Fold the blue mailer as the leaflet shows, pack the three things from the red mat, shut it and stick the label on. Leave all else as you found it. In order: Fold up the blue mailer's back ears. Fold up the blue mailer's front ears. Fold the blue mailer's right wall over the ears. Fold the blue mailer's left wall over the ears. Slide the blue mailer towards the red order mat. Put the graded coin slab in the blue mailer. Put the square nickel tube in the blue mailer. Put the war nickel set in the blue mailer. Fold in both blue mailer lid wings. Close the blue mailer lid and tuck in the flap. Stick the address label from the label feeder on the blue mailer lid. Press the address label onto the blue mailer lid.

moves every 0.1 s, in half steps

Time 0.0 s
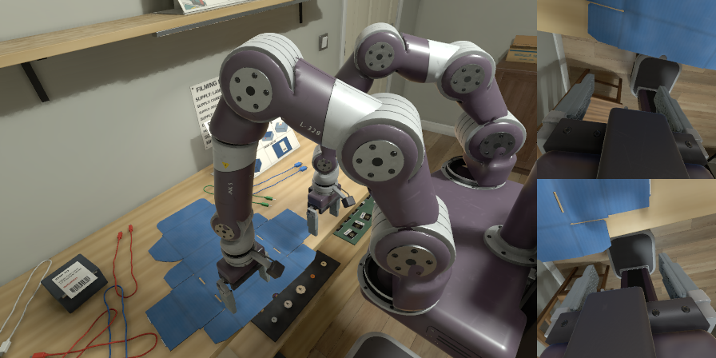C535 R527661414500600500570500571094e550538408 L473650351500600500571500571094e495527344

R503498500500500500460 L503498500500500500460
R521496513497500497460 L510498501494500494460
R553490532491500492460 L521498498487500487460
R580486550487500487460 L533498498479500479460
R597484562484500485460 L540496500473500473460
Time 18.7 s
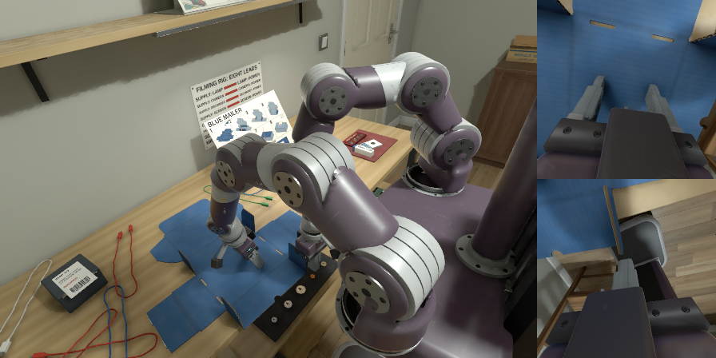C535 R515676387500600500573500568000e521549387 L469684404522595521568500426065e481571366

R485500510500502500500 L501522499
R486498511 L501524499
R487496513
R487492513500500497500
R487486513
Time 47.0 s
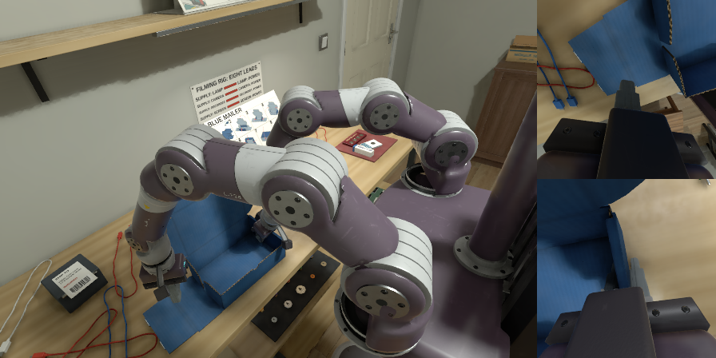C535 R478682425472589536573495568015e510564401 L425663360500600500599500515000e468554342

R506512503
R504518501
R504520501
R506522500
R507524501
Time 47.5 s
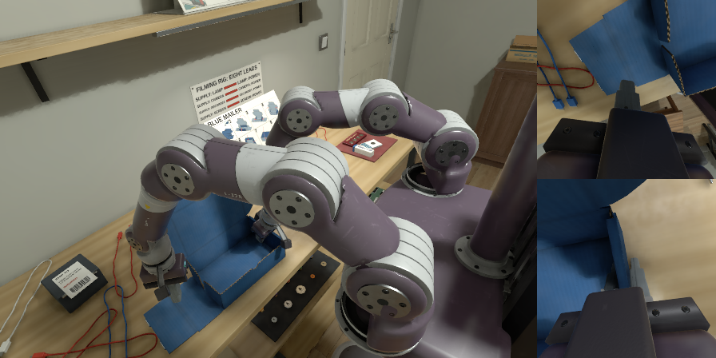C535 R477683426473590535573495568015e510564402 L425663360500600500599500515000e468554342

R507526501
R507528501
hold
hold
hold
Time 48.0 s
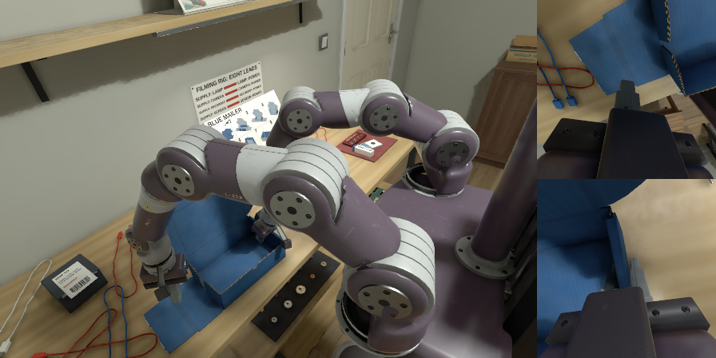C535 R477683426473590535573496568015e510565402 L425663360500600500599500515000e467554342

hold
R507512501510500501490
R507498501
R506494500
hold
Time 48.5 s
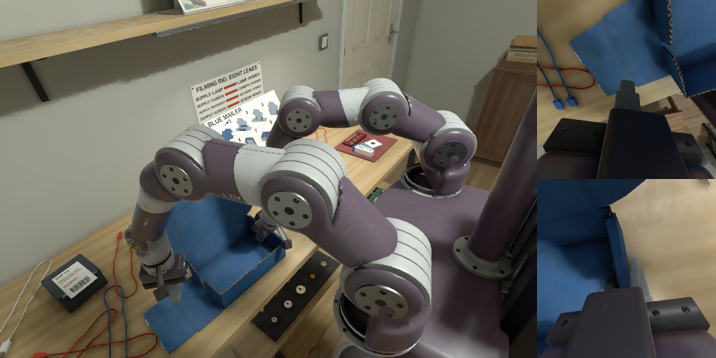C535 R477682425471589536573496568014e511564401 L425663360500600500599500515000e468554342

hold
hold
R506502503506500497500
hold
hold
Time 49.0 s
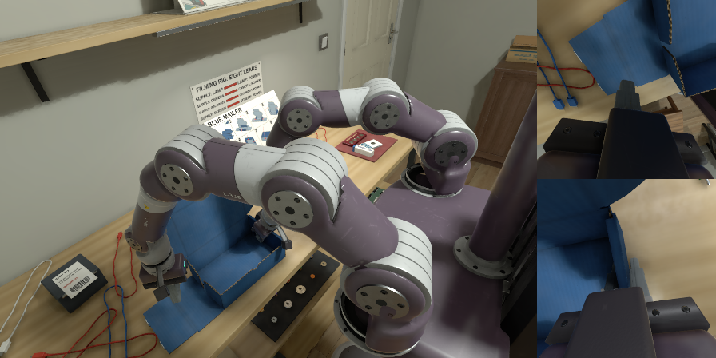C535 R477682425471589536573496568014e511564401 L425663360500600500599500515000e468554342

R506504503506500497506
R506508503
R506512503
R504516501
R504518501
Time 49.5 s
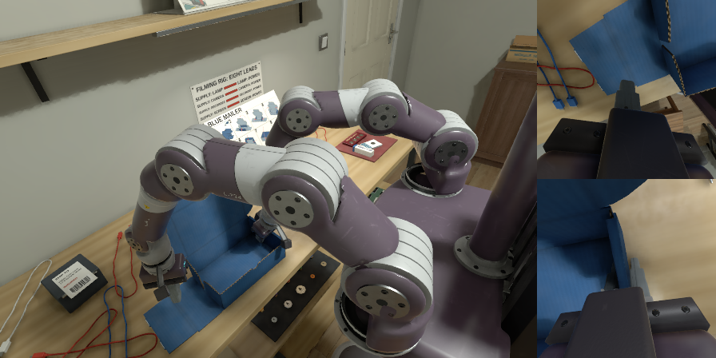C535 R477683426473590535573495568015e510564402 L425663360500600500599500515000e468554342

R507520501
R507524501
R507526501
R507528501
hold
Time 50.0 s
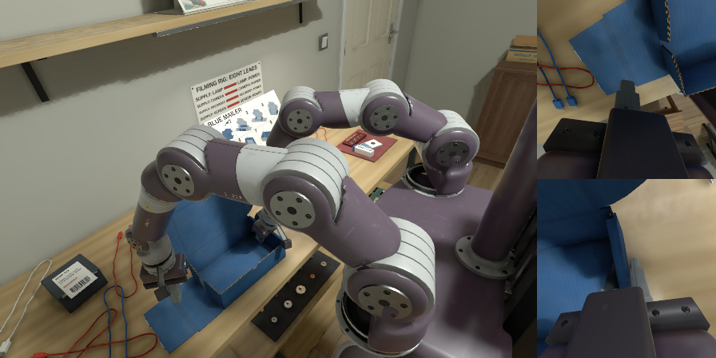C535 R477683426473590535573496568015e510565402 L425663360500600500599500515000e467554342

hold
R507528501
hold
hold
R507512501510500501490
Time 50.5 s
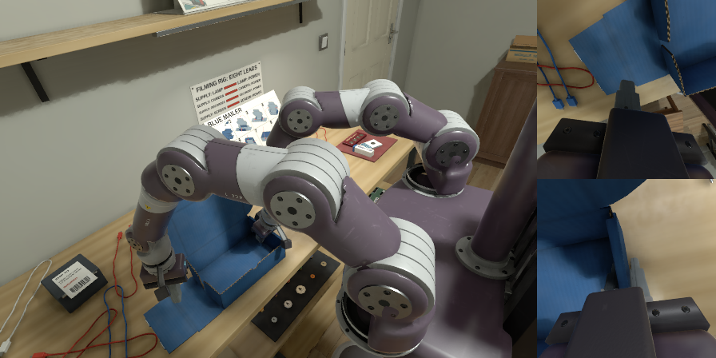C535 R477683425473590535573496568015e510565402 L425663360500600500599500515000e467554342

R507498501
R506494500
hold
hold
R506502503
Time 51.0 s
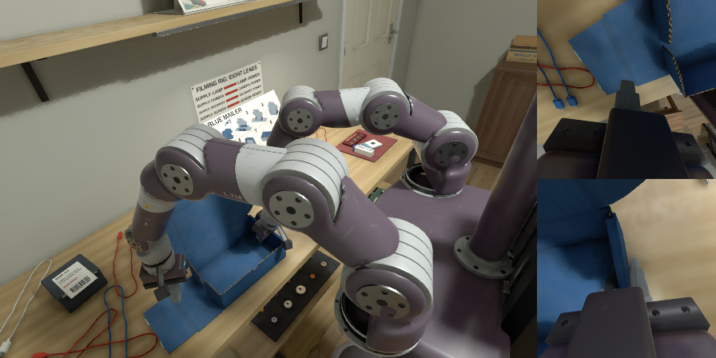C535 R478682425471588537573496568014e511564401 L425663360500600500599500515000e468554342

hold
hold
hold
hold
R506504503506500497508
R506508503
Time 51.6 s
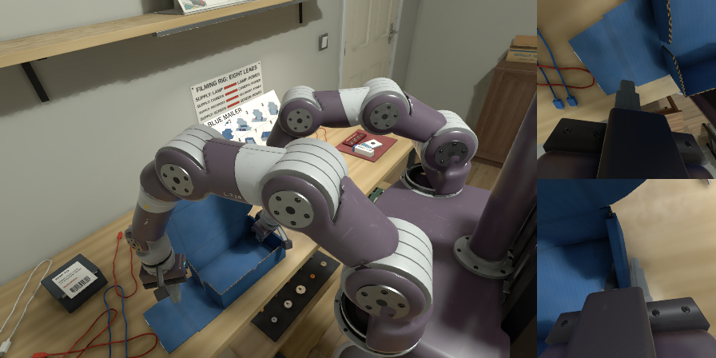C535 R477682425472589536573495568015e511564401 L425663360500600500599500515000e468554342

R506512503
R504514501506502500508
R506518500
R506522500
R506526500
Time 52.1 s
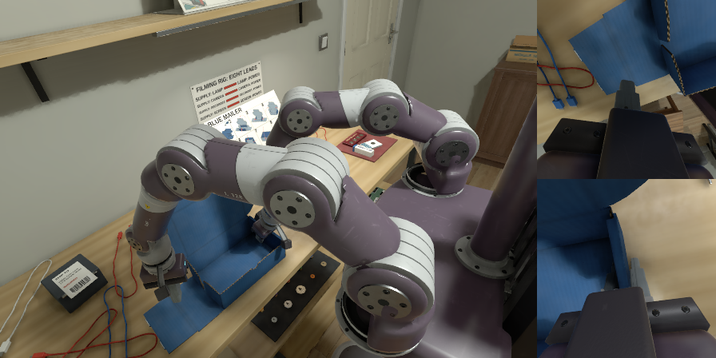C535 R477683426473589535573495568015e510565402 L425663360500600500599500515000e468554342

R506528500
R507528501
R507530501
hold
hold
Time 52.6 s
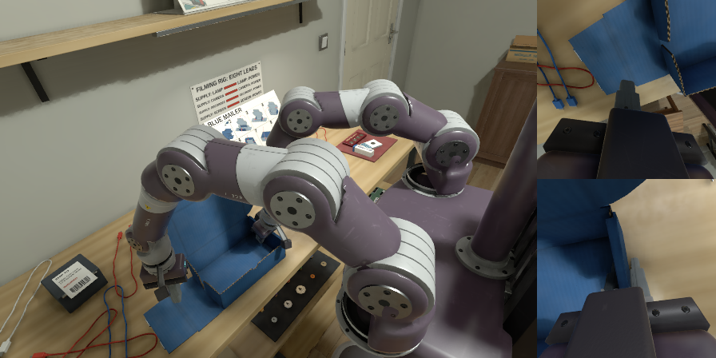C535 R478683425473590534573496568015e510565402 L425663360500600500599500515000e467554342

R506528503
R506528503511500503500
hold
hold
L504494510500520500540
L511490520500542500540
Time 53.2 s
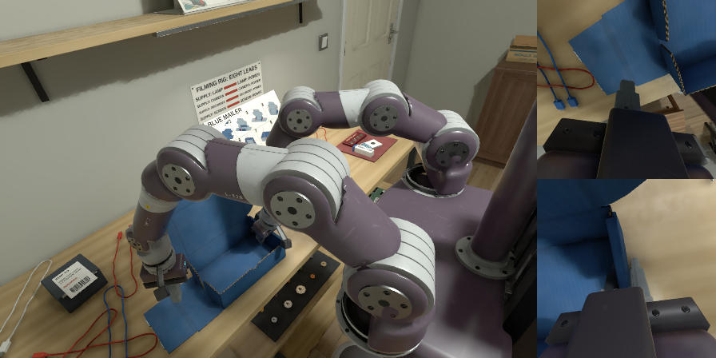C535 R478683425474590534573495568015e510565402 L426663360500600500600500509009e468554342

L516488527500556500540
L517490531500564500540
L521492538500566500535
L527494546500566500500
L531498551500562500500
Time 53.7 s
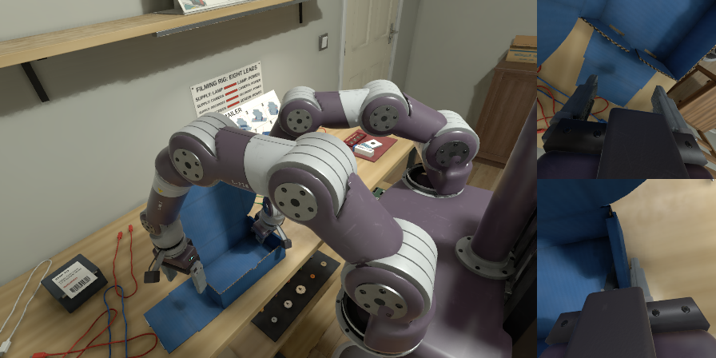C535 R478683425474590534573495568015e510565402 L431660370499600500588500452084e472552348

L530506549501556499500
L521520535501538499500
L513532518500518500500
L504528507500506500500
L500516503
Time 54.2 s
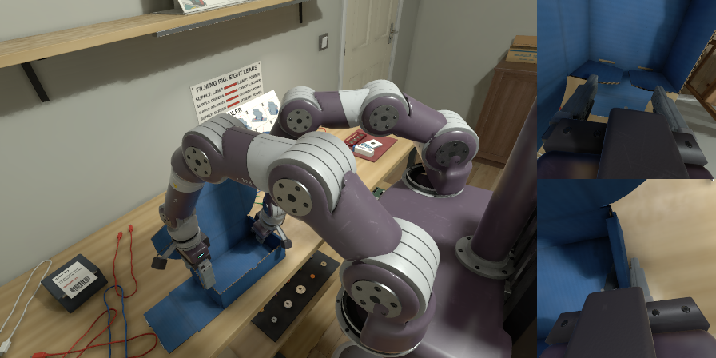C535 R478683425474590534573495568015e510565402 L436666378500600500569500428084e473556353

L500510500
L501508499
hold
L503510500500500500496
hold
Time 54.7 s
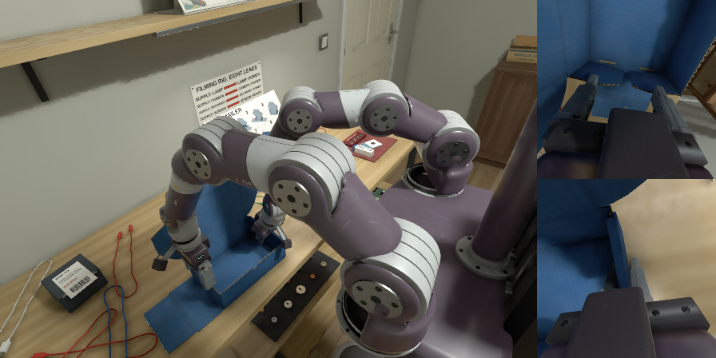C535 R478683425474590534573495568015e510565402 L436667378499600500569501428084e473556353

L501512499499500499491
L501512499
L501510499501500499497
hold
L501510499499498499500
